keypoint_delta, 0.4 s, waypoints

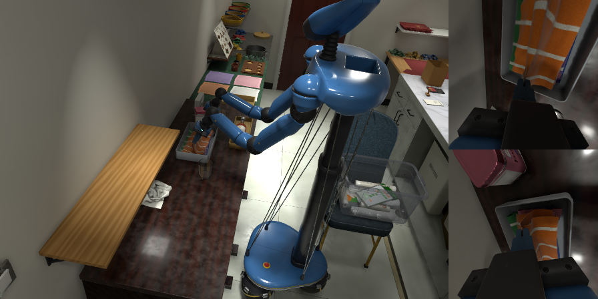R -45 1122 1938, -41 91 7, 89 42 -16, 3. L -91 1123 1682, -41 91 7, 89 42 -16, 2. Base. Camera 1247, 4 57 82, 100 -7 0

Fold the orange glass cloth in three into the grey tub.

R475525505496498501504502499 L475525505504502499496498501 B500499500
